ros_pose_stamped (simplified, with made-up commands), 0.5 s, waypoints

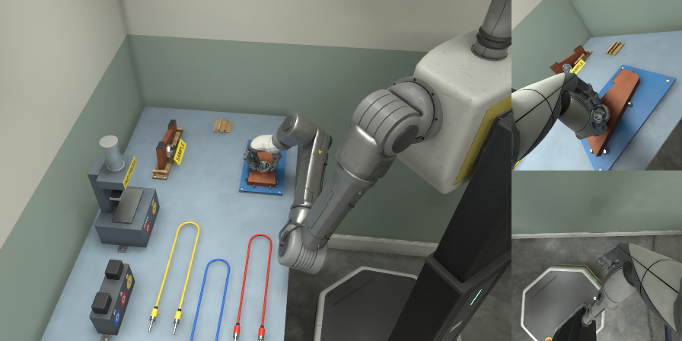R 82 -330 632, -5 72 -69, 26 -66 -70, 104, tips 9 -10 133, 25 112 135, 6 113 135, -11 113 131. L 471 247 867, 0 1 -100, -87 -49 0, 37, tips 14 -24 134, 25 -77 135, 6 -77 135, -11 -73 132. Base. Camera -371 835 1904, 58 -38 -72, -55 -83 0
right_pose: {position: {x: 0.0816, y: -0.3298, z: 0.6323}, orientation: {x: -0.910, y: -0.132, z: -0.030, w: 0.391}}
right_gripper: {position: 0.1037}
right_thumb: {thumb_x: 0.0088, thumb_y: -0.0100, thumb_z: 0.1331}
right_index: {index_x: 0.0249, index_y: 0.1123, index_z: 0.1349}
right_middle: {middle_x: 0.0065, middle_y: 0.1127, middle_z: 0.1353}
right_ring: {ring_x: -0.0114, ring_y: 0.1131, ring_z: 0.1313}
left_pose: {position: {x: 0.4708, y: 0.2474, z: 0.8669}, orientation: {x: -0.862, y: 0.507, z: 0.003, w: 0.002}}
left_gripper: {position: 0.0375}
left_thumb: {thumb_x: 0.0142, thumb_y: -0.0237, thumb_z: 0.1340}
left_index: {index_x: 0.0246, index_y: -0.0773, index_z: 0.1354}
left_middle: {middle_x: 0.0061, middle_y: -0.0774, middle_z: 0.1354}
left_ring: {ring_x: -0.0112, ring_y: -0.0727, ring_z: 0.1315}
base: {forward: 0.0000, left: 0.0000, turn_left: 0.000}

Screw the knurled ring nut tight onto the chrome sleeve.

right_pose: {position: {x: 0.0811, y: -0.3293, z: 0.6327}, orientation: {x: -0.911, y: -0.132, z: -0.030, w: 0.390}}
right_index: {index_x: 0.0249, index_y: 0.1122, index_z: 0.1349}
right_middle: {middle_x: 0.0065, middle_y: 0.1127, middle_z: 0.1354}
right_ring: {ring_x: -0.0114, ring_y: 0.1130, ring_z: 0.1314}
left_pose: {position: {x: 0.4696, y: 0.2476, z: 0.8646}, orientation: {x: -0.489, y: 0.872, z: 0.000, w: -0.001}}
left_gripper: {position: 0.0225}
left_thumb: {thumb_x: 0.0152, thumb_y: -0.0389, thumb_z: 0.1310}
left_index: {index_x: 0.0243, index_y: -0.0688, index_z: 0.1340}
left_middle: {middle_x: 0.0060, middle_y: -0.0713, middle_z: 0.1344}
left_ring: {ring_x: -0.0111, ring_y: -0.0707, ring_z: 0.1315}
base: {forward: 0.0000, left: -0.0002, turn_left: 0.000}
